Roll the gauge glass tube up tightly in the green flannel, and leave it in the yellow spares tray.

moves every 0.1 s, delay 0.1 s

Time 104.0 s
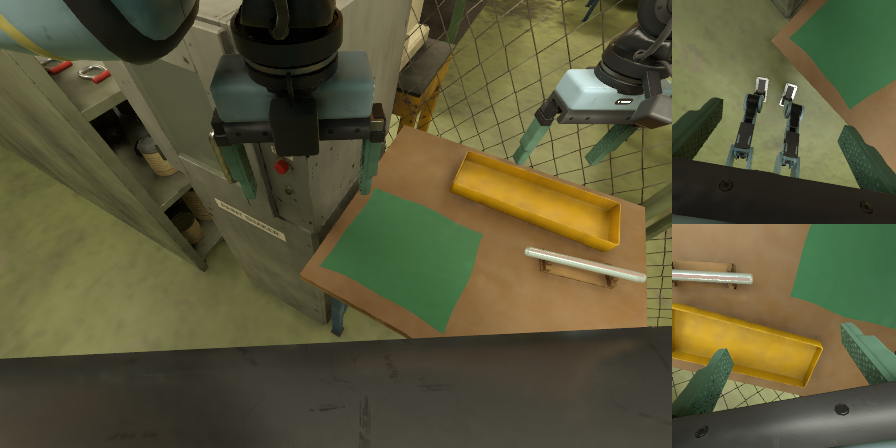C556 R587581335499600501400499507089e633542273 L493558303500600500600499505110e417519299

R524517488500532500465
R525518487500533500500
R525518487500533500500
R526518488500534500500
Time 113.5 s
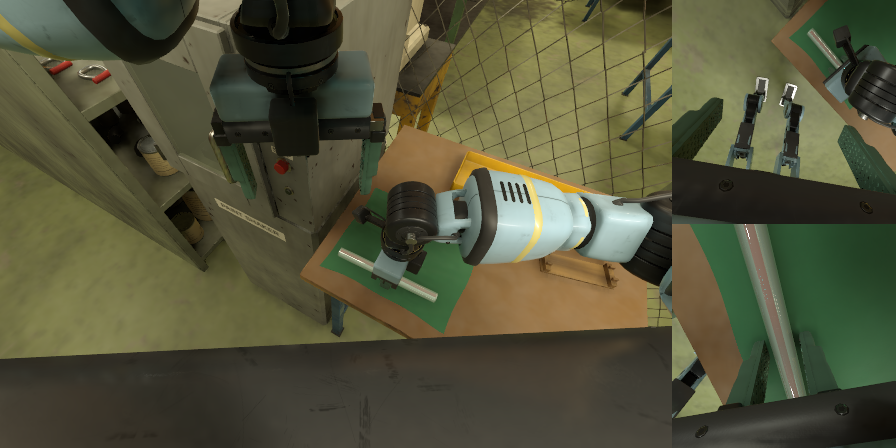C556 R527637312500600500549500587030e601572294 L493558303500600500600500505110e417519299

R500494500
R500492500
hold
hold
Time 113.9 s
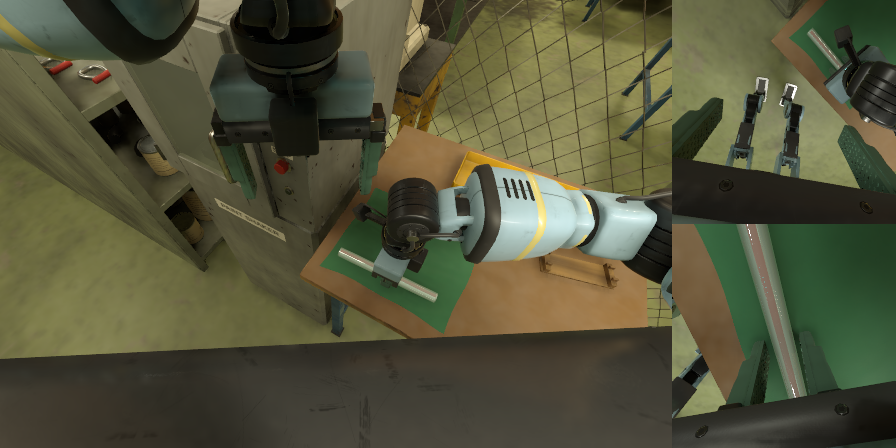C556 R527635312500600500549500587030e602571295 L493558303500600500600500505110e417519299

hold
R500496500
R500491499500500499493
R504486496500499499500
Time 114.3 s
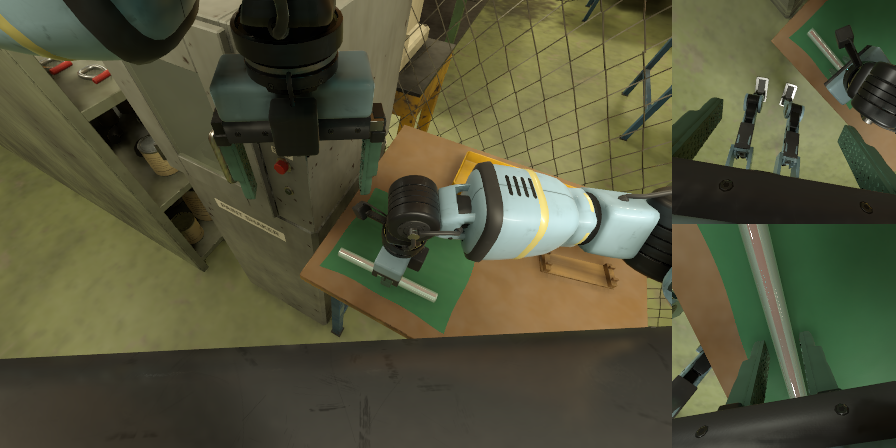C556 R527633312501600500549500587023e602570295 L493558303500600500600500505110e417519299

R509484489500497500500
R518489479500495500500
R525497470500493500500
R528500466500492500500
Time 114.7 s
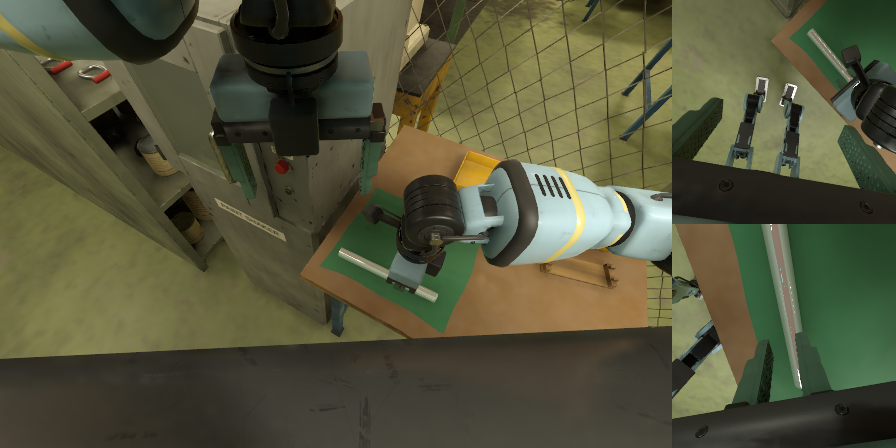C556 R534628303501600501542499591023e610568291 L493558303501600500600499505110e417519299

R527500466500491500500
R525503470499492500500
R521507475499494500500
R513512484500496500500
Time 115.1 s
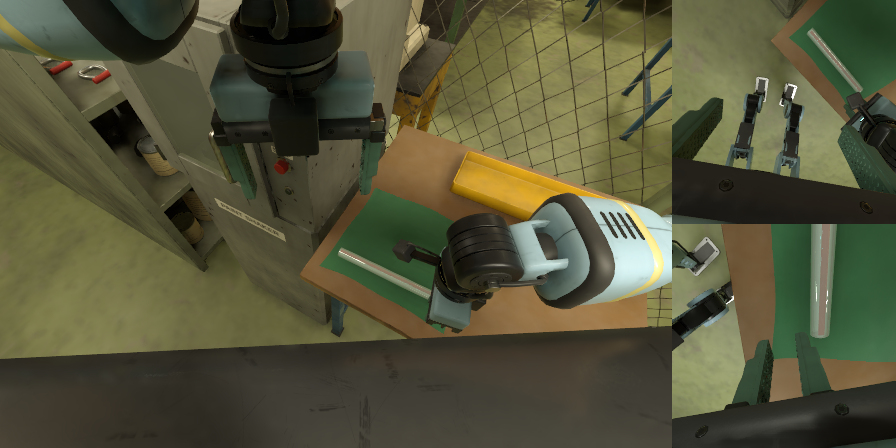C556 R545630290500600501531499595023e621567281 L493558303501600500600499505110e417519299

R506517493
R502515498
R500510500
R499505500
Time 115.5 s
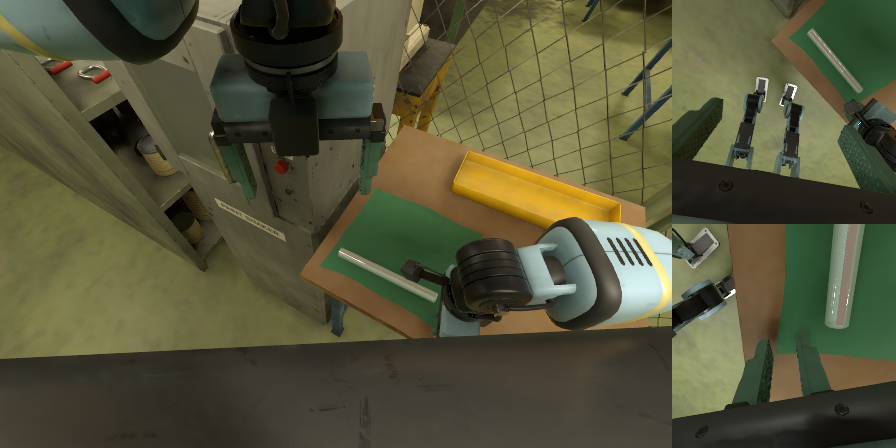C556 R547636288500600501530499595023e622569279 L493558303500600500600500505110e417519299

hold
R500500500
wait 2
R499501500499500500500e498497503
R497502499
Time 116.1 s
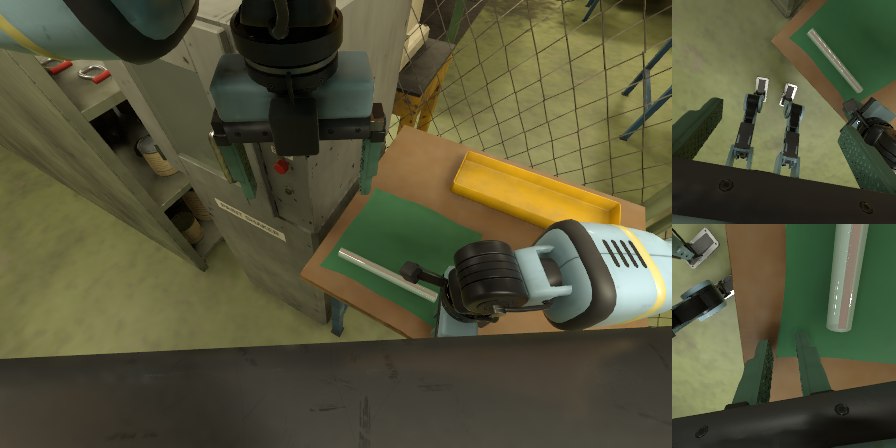C556 R546636288500600500530499595023e622569279 L493558303500600500600500505110e417519299

R498502499
R499503499
R500502500
R500502500
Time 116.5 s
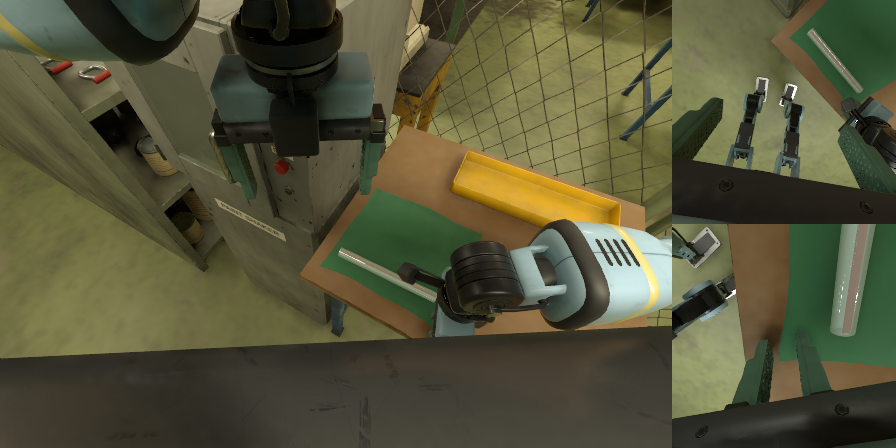C556 R546638287500600500530500595023e621570280 L493558303500600500600500505110e417519299

R500500500
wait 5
R500501500
R500502500500500500493
R501502501
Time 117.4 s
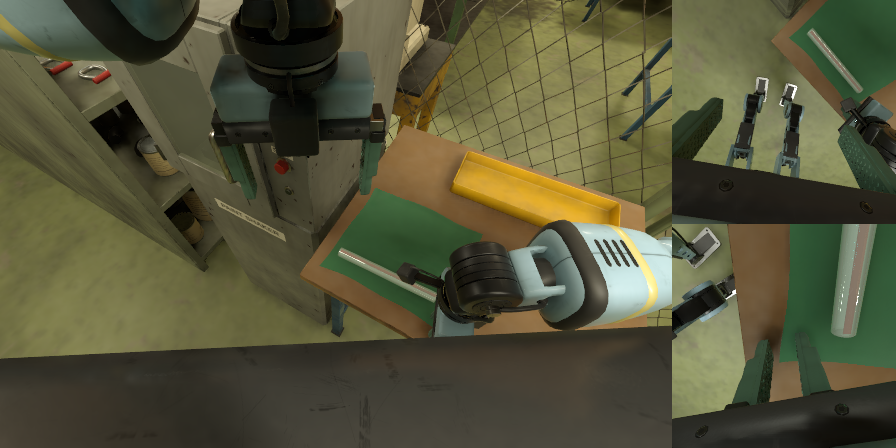C556 R546638288500600500530500595022e621570280 L493558303500600500600500505110e417519299

R502502503500500500492
R502502506500500500492
R502502506
R502502505499500500495
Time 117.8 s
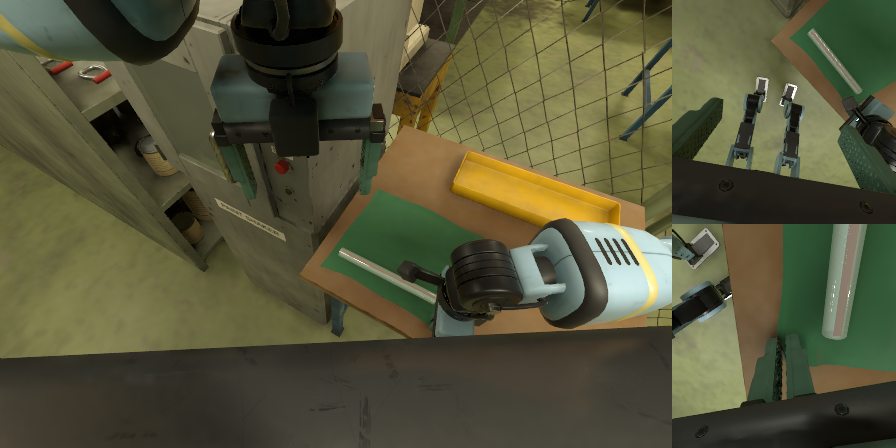C556 R546638289500600500530500596006e622569280 L493558303500600500600500505110e417519299

hold
hold
hold
hold
R501501500497500501500
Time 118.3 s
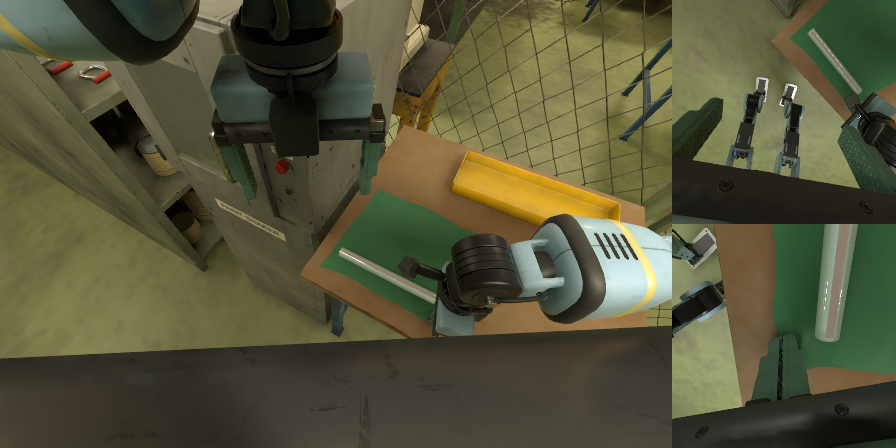C556 R546638290500600499529501596001e622569280 L493558303500600500600500505110e417519299

R502500501493500504500
R503498502487500507500
R503495503482500510500
R503492504478501512500
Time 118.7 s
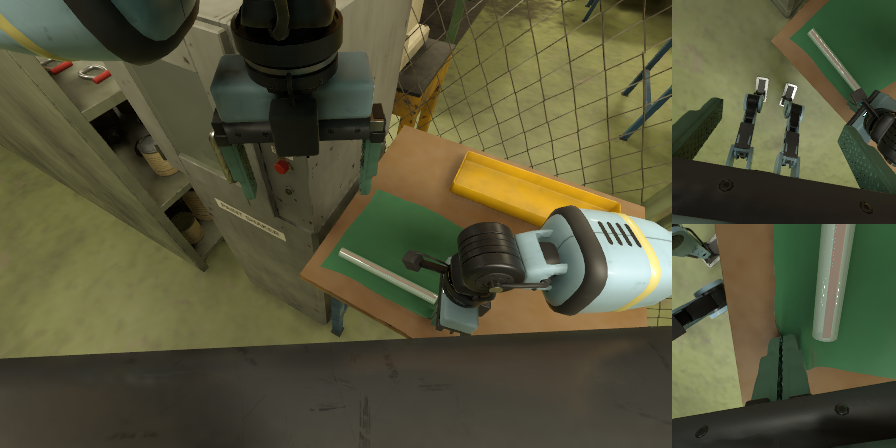C556 R547637290492599485529517594001e625566278 L493558303500600500600500505110e417519299

R503491505478501513500
R504491507482500511500
R505491508486500508500
R505491510490500506500
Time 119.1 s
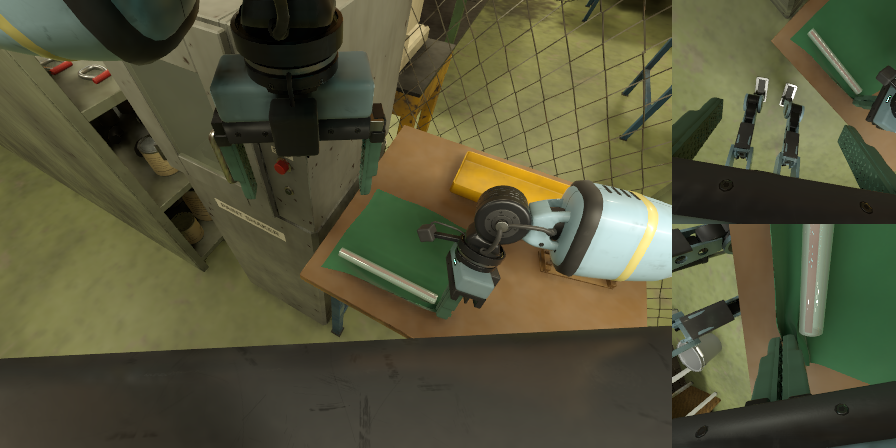C556 R549633293476587457523548585001e626566277 L493558303500600500600500505110e417519299

R506492512494500504500
R507495513497500501500
R508497514498500500500
R508499514496502500500
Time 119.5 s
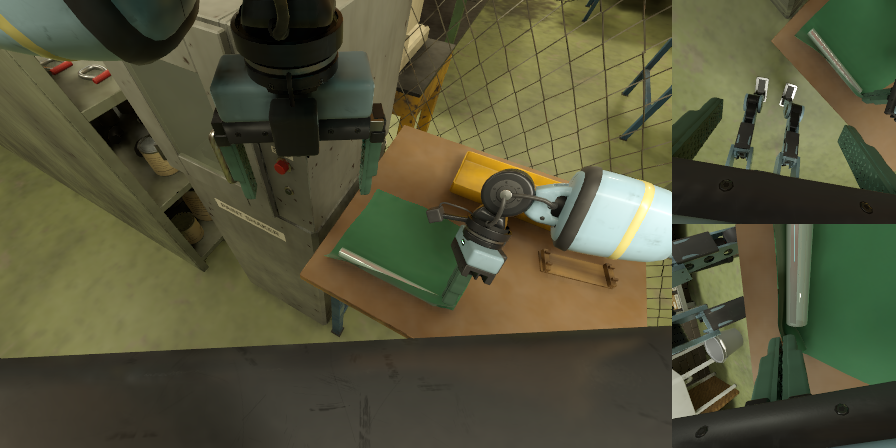C556 R552630299472582450521556580001e625565278 L493558303500600500600500505110e417519299

R508501514493504500500
R507502513492505500500
R507503513492505500500
R508505513494504499500
